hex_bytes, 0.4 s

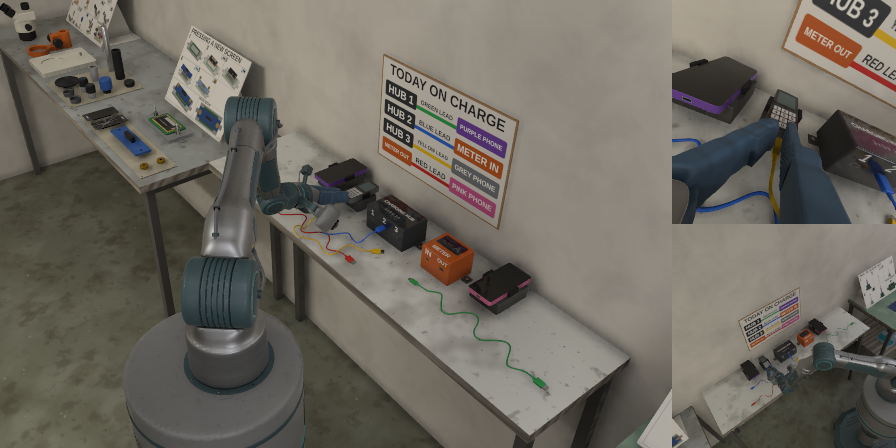R 33 1119 1644, 77 35 53, 61 -15 -78, 9. Base. Camera 2024, 1 59 80, 100 -1 0

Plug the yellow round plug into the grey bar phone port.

7EF8077E4800800800E80800800800
